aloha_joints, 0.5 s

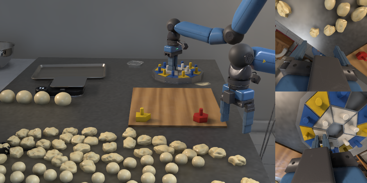R joints 63 20 78 0 -98 8, 296 -641 61, 0 0 -100, -94 -33 0, 14. L joints -4 27 79 0 -105 4, 591 178 122, 0 0 -100, 0 -100 0, 94. Torso joints 721. Base. Camera 1429 1078 644, -45 -83 -33, -88 47 0
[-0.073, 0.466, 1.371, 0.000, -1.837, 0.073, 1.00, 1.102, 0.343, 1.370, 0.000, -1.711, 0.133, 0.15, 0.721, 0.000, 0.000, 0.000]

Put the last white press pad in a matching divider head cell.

[-0.073, 0.466, 1.371, 0.000, -1.837, 0.073, 1.00, 1.101, 0.344, 1.337, -0.001, -1.681, 0.134, 0.32, 0.721, 0.000, 0.000, 0.000]
